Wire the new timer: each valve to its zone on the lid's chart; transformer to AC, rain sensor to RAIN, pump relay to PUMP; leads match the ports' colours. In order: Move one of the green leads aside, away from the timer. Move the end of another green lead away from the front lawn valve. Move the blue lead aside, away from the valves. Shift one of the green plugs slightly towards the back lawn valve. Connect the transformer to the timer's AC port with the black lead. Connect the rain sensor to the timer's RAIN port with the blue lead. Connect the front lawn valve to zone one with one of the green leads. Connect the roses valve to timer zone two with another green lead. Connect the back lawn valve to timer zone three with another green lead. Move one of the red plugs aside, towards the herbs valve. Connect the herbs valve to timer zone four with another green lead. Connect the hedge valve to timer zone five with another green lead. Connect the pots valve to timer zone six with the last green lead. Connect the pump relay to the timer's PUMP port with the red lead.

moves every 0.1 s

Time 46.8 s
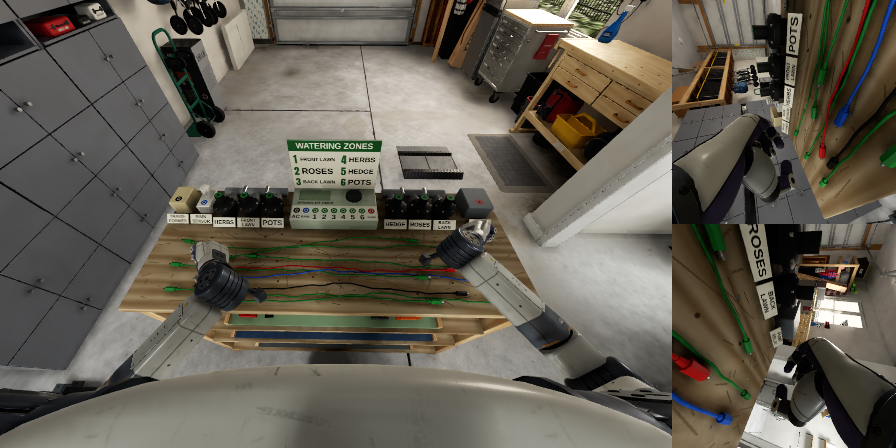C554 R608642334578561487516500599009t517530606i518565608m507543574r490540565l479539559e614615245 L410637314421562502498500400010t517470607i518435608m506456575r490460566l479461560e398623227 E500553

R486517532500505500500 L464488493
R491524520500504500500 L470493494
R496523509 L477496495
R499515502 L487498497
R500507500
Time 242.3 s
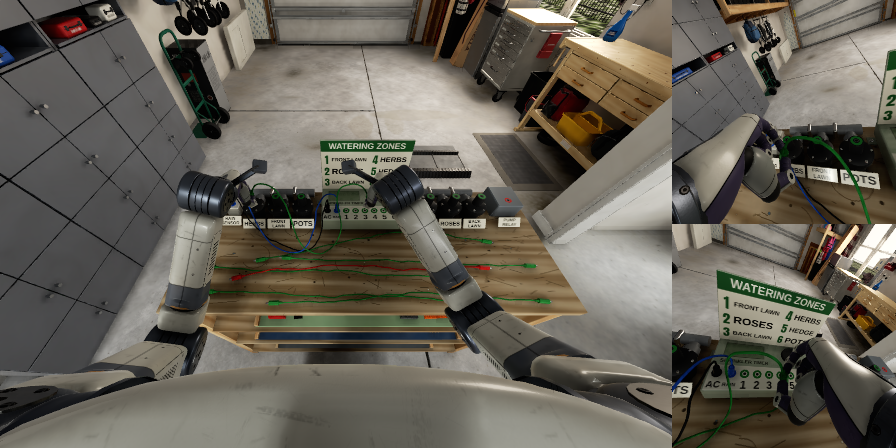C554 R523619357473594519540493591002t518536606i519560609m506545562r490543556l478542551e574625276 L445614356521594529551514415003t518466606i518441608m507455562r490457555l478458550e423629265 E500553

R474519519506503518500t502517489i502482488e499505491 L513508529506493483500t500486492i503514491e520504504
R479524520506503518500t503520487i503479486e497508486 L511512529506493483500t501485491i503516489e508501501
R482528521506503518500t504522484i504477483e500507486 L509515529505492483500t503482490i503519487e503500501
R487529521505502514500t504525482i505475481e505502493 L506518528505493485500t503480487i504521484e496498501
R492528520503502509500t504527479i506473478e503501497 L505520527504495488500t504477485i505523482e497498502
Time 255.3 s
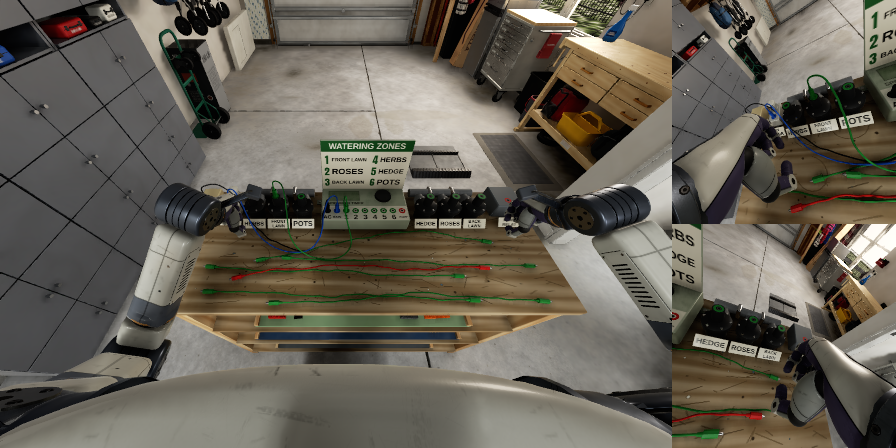C554 R614621335490599503537500593009t518529606i518564608m506543574r490540566l478539560e633594233 L440620335510599504538500407010t518471607i517435608m506457574r490459566l479461560e407625258 E500553

Le534517497
Le537516498
Le539514499
Le538511499
Le527507499
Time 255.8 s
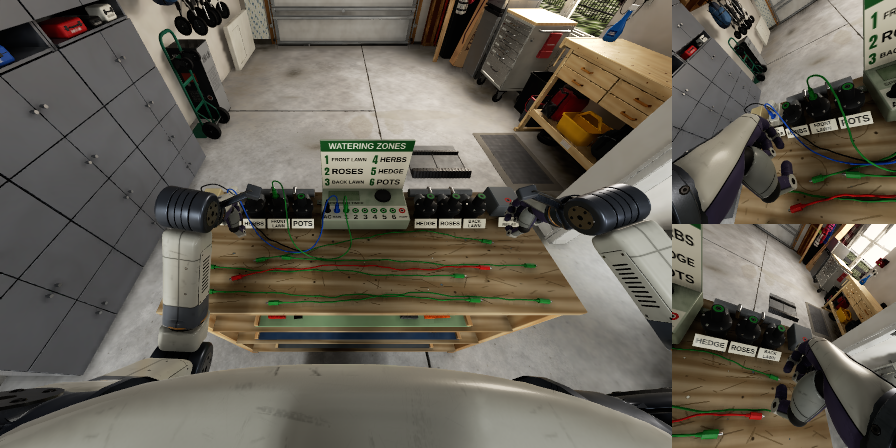C554 R614621335490599503537500593009t518529606i518564608m506543574r490540566l478539560e632594233 L440620335510599504537500407010t518471607i517435608m506457574r490459566l479461560e425632257 E500553

hold
hold
hold
R505504507498499494500 L503507498498501507500
R511509514496498487500 L506515496496502514500
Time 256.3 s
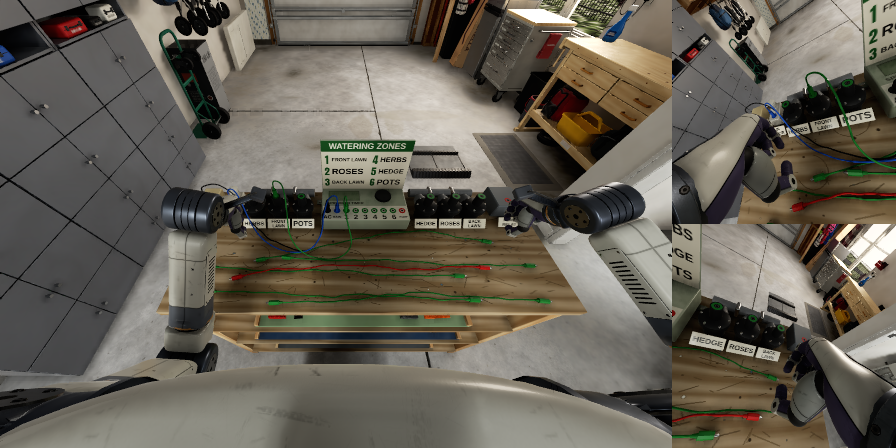C553 R615622336493600502537500593009t518529606i518564608m506543574r490540566l478539560e633593234 L440621335507600503537500407010t518471607i517435608m506457574r490459566l479461560e428633257 E500553

R514512517495497483500 L507519497494502517500
R513514516494497482500 L506519498494502518500
R512515514494497481500 L504519498494503518500
R510516513494497481500 L503519498494503518500
R509518512495497481500 L503519498494503518500
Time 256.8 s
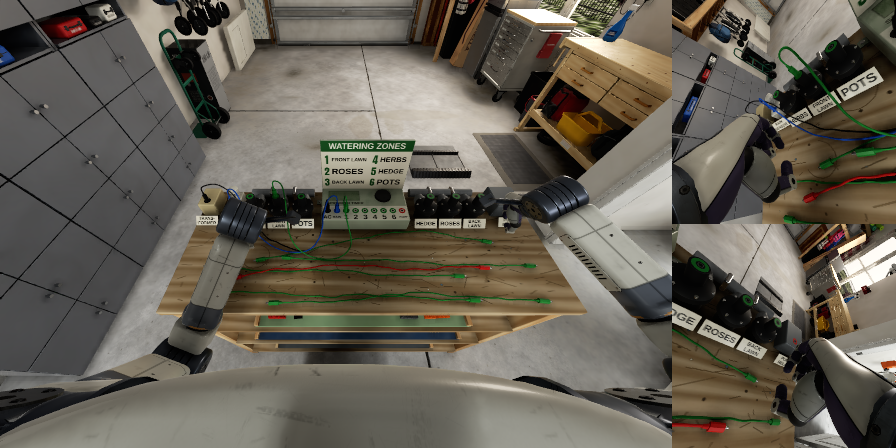C554 R623629343525597492532499595009t518529606i518564608m506543574r490540566l478539560e632592246 L442631333475597493533502405010t518471607i517435608m506457574r490459566l479461560e424632257 E500553

R508520511495497482500 L503519499494503518500
R507522509494497481500 L503520499494502518500e503500501
R506522507494497481500 L502519499494502518500e511503498
R504523506495497481500 L503519499494503518500e515505495
R503523505495497482500 L502519499494503518500e514505495
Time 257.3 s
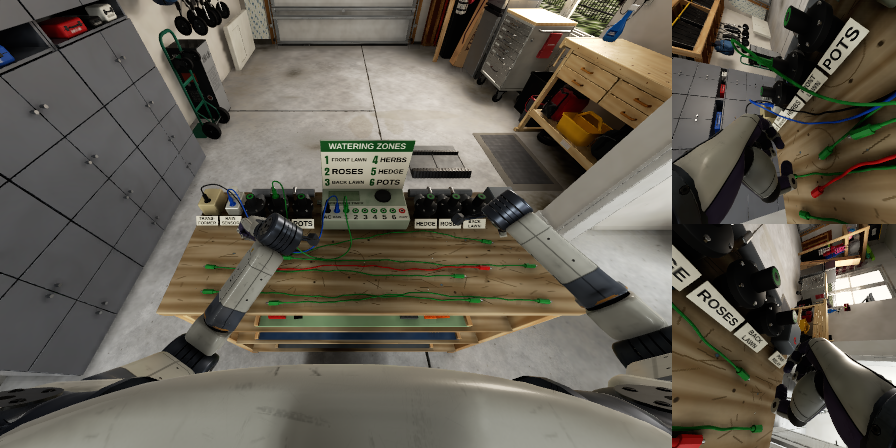C554 R627639347555582485527499596009t518529606i518564608m506543574r490540566l478539560e626599254 L442640332445582485528501404010t518471607i517435608m506457574r490459566l479461560e427633257 E500553

R502524504494497482500 L502520500494503518500e509503498
R501524503495497482500 L501521500495503518500
R500524502496498485500 L501520500496502514500
R500522501497499490500 L500519500497501510500
R500514500 L500512500498501505500
